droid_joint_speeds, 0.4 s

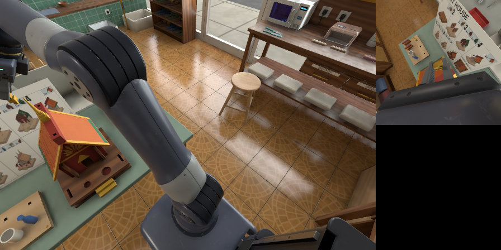R joints -10 35 47 31 83 -60, 607 217 374, 16 55 -82, 95 -31 -3, 20. Torso joints 466. Base. Camera -6 101 684, 43 -43 -79, -70 -71 0

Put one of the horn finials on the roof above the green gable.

[0.18, 0.31, -0.37, 0.15, 0.46, -0.57, 1.00, 0.000, 0.000, 0.000, 0.000]
